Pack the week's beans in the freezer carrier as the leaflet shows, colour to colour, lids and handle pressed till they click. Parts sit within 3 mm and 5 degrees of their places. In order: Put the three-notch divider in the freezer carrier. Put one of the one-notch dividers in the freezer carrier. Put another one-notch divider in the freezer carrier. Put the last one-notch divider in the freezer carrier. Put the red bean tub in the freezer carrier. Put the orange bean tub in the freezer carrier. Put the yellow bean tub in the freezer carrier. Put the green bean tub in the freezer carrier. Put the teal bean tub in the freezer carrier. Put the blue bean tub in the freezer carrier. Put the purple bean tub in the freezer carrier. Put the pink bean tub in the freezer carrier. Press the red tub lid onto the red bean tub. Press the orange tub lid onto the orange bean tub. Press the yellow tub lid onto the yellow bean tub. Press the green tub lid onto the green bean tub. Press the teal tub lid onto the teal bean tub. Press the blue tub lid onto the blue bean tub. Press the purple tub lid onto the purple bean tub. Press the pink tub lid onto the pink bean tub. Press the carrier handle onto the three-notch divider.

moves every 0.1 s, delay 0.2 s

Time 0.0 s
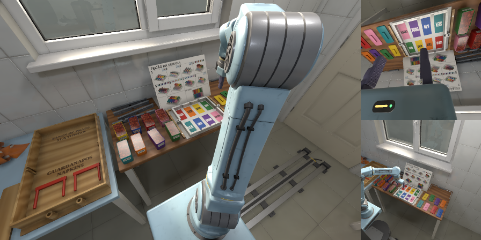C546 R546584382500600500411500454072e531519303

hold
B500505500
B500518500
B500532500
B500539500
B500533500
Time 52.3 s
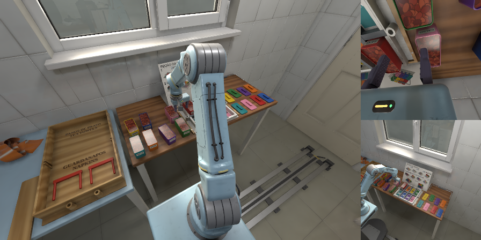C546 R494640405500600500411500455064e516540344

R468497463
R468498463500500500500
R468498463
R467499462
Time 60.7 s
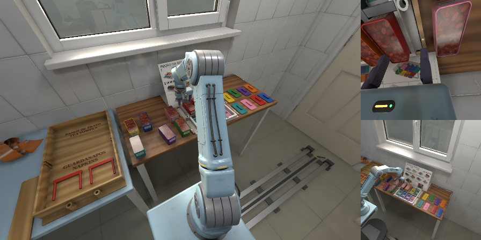C546 R499639419500600500412500453064e518547352

R454498475
R453498474
R453499475500499500500
R453499475
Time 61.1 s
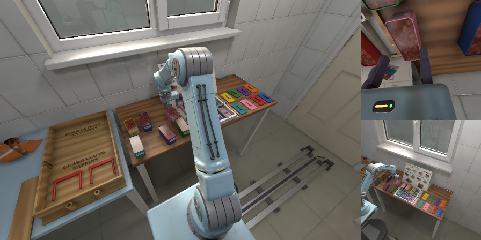C546 R479639408500600500413500451064e508544347

R453499476500499500500
R452499475500498500500
R454500475
R453501475500499500500
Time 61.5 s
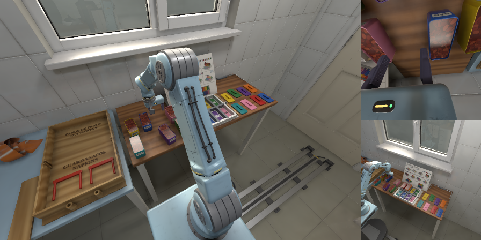C546 R458638398500600500413500450064e497543342

R453502476500499500500
R456505477500499500500
R464508480500499500500
R475512486
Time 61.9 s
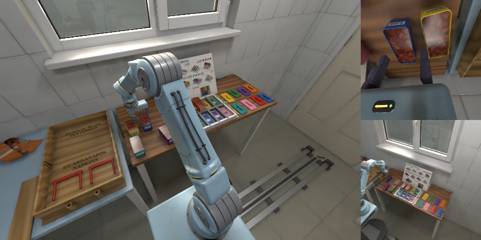C546 R437638387500600500414500449064e486545337

R485511493
R494506498
hold
R501500500
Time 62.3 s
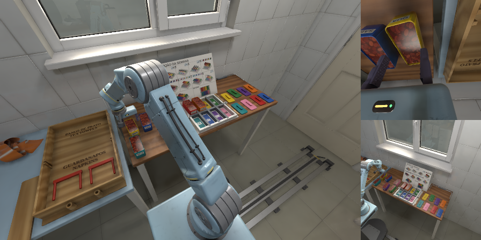C546 R425643381500600500415500448064e478549336

hold
R499505501
R498514504500499500500
R498521506
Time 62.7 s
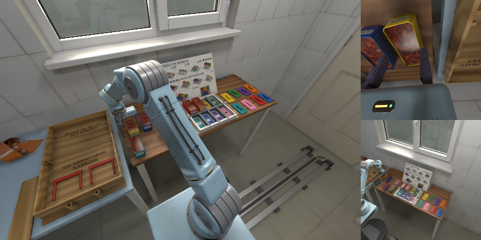C546 R425643381500600500415500448064e478549336

R499523506
R500519504500500500460
R501510502500500500460
R501503501500500500460
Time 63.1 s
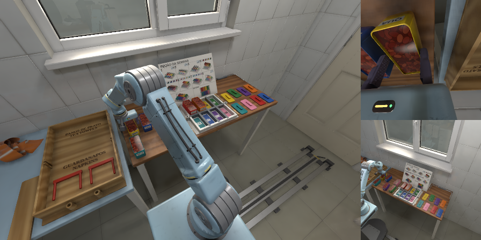C546 R424652383500600500415500447064e476554339

R501500500500500500460
R500501500500500500490
R500501500500500500490
R500500500500500500490
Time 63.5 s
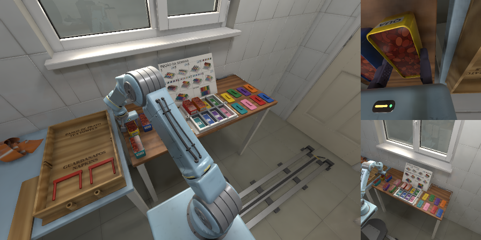C546 R425653383500600500415500447053e475556340

hold
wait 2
R500484500
R501467501
R508456503
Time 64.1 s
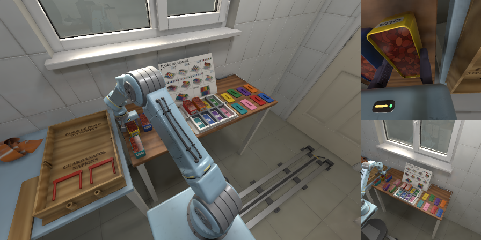C546 R425653383500600500415500447053e475556340

R517457507500500500500
R529464513
R539472519500501500500
R545482522
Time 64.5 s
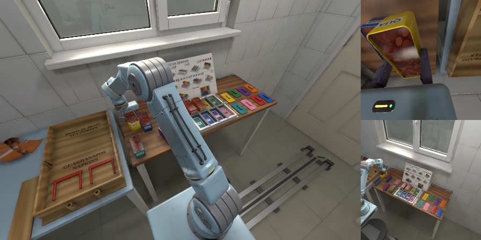C546 R430635385500600500415500447053e481548336

R547489522500501500500e530490506
R548494523
R549496524500501500500
R549497524500502499500
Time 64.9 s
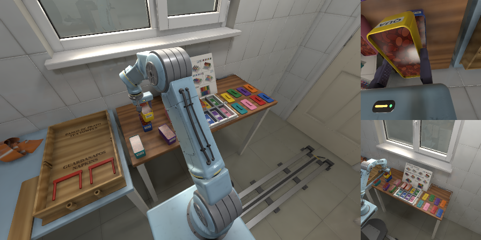C546 R450629395499600500414499448053e494542337

R549498524
R549499524
R550499525501501500500
R548499525501502500500
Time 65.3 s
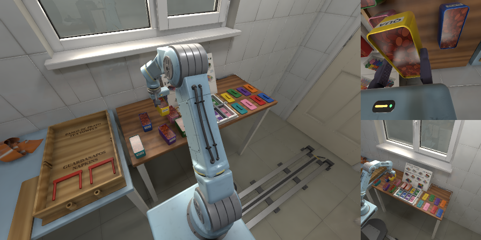C546 R471628405500600500414500450053e504540341

R549499525
R548499524
R548498525500501500500
R548498526
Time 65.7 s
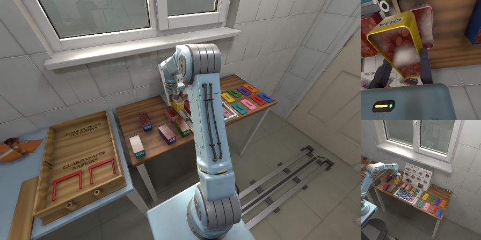C546 R493628415500600500413500451053e514541345

R547499526500501499500
R549500526501501499500
R548502525501501500500
R547505525
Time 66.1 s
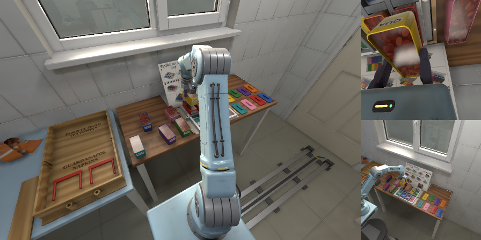C546 R514627427500600500412500452053e523546351

R545509525500501500500
R541516523
R537523520
R524526512501501499500
